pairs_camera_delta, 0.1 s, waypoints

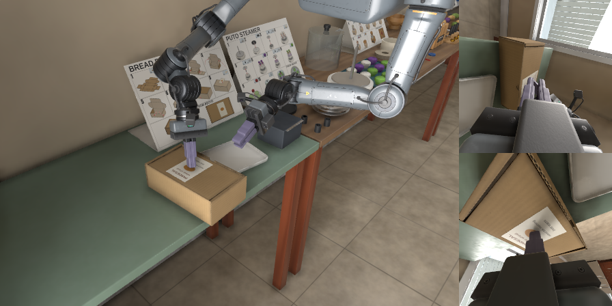R -108 27 1074, 6 98 20, 93 -13 36, 0. L 27 -34 1080, -59 73 -34, -26 -57 -78, 10. Camera 1520, 1 -83 -56

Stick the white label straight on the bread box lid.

R: position x=+5 y=-9 z=+1 rotation rx=+0.0 ry=+0.0 rz=+0.1 grip=+1 | L: position x=+0 y=+0 z=+0 rotation rx=+0.0 ry=+0.7 rz=+0.1
